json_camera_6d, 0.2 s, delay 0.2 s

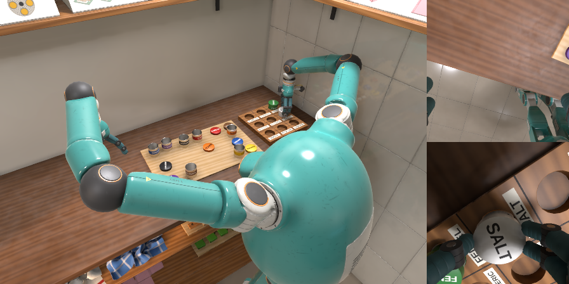R 370 -175 1570, 1 77 64, 4 64 -77, 46, tips 0 -32 145, 12 31 146, -12 32 146. L -333 62 912, 1 77 64, 68 -47 55, 126, tips 0 75 145, 12 -74 147, -12 -74 147. Base. Camera 938, -1 -77 -64
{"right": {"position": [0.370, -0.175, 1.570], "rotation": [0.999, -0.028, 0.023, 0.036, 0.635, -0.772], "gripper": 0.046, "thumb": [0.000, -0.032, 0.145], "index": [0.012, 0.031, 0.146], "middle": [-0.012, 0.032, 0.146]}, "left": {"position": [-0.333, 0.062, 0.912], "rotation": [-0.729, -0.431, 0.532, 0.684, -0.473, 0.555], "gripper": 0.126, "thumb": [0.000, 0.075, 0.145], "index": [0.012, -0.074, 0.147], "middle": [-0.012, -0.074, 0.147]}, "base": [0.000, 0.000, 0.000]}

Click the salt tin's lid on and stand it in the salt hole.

{"right": {"position": [0.364, -0.181, 1.557], "rotation": [0.999, -0.034, 0.029, 0.045, 0.634, -0.772], "gripper": 0.055, "thumb": [0.000, -0.036, 0.145], "index": [0.012, 0.037, 0.146], "middle": [-0.012, 0.037, 0.146]}, "left": {"position": [-0.333, 0.062, 0.912], "rotation": [-0.729, -0.431, 0.532, 0.685, -0.473, 0.554], "gripper": 0.126, "thumb": [0.000, 0.075, 0.145], "index": [0.012, -0.074, 0.147], "middle": [-0.012, -0.074, 0.147]}, "base": [0.000, 0.000, 0.000]}
